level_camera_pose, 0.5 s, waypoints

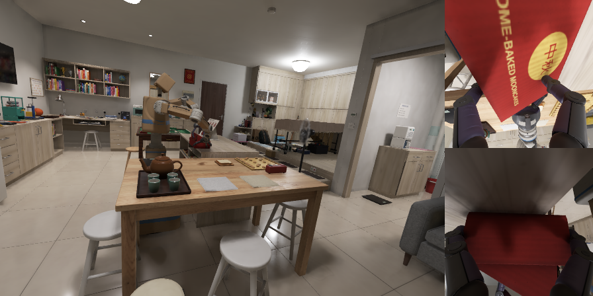R -172 358 1836, -29 64 71, -93 0 -38, 126, tips 0 -92 134, 0 87 137. L -217 277 1901, 18 95 -24, 92 -8 37, 87, tips 0 49 146, 0 -55 146. Base. Camera 386, 2 19 98, 100 -9 0
R457590709471564571407500462126t500500500i500500500 L446569725518595476592492537087t500500500i500500500 B500500500

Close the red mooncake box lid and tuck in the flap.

Rt500511506i500486507 L443572724520595477592490538062t500489499i500519500
